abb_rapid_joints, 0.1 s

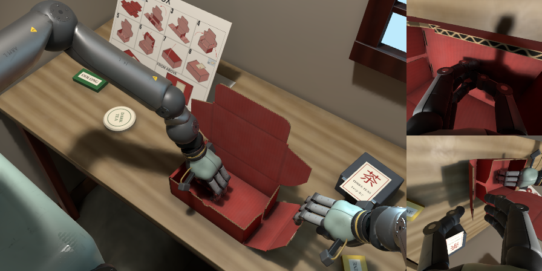R joints 90 64 -109 98 -44 23 35, 540 -250 158, 11 59 -80, -11 80 58, 37, tips 0 -28 145, 23 27 146, 0 27 147, -23 27 147. L joints 85 21 -124 89 -31 0 74, 533 13 18, 9 -38 -92, -10 91 -39, 0, tips 0 0 139, 23 0 143, 0 -9 148, -23 3 144. Torso joints 821. Base. Camera 66 -349 990, 47 41 -78, 65 -76 -1
T_ROB_R: MoveAbsJ [89.7,64.2,-108.7,98.3,-43.9,23.0,34.5], vmax, fine, tool0;
T_ROB_R: g_MoveTo 37.4;
T_ROB_R: Set_thumb [0.0,-28.0,145.1];
T_ROB_R: Set_index [23.0,27.1,146.3];
T_ROB_R: Set_middle [0.0,27.1,146.7];
T_ROB_R: Set_ring [-23.0,27.0,146.7];
T_ROB_L: MoveAbsJ [85.1,21.2,-124.1,89.1,-31.0,-0.4,73.8], vmax, fine, tool0;
T_ROB_L: g_MoveTo 0.0;
T_ROB_L: Set_thumb [0.0,0.1,139.3];
T_ROB_L: Set_index [23.0,0.4,142.7];
T_ROB_L: Set_middle [0.0,-9.5,148.4];
T_ROB_L: Set_ring [-23.0,2.8,143.7];
Set_torso [821.1];
Set_base [0.0,0.0,0.0];

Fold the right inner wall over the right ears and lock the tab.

T_ROB_R: MoveAbsJ [78.4,62.6,-107.3,82.0,-31.0,45.8,24.8], vmax, fine, tool0;
T_ROB_R: g_MoveTo 55.6;
T_ROB_R: Set_thumb [0.0,-37.4,145.1];
T_ROB_R: Set_index [23.0,36.1,146.3];
T_ROB_R: Set_middle [0.0,35.3,146.7];
T_ROB_R: Set_ring [-23.0,36.3,146.7];
T_ROB_L: MoveAbsJ [84.4,21.0,-124.7,88.5,-30.9,-1.1,73.3], vmax, fine, tool0;
T_ROB_L: g_MoveTo 0.1;
T_ROB_L: Set_thumb [0.0,-13.4,131.3];
T_ROB_L: Set_index [23.0,7.4,140.1];
T_ROB_L: Set_middle [0.0,8.6,139.9];
T_ROB_L: Set_ring [-23.0,8.0,140.5];
Set_base [-0.1,-0.1,0.0];
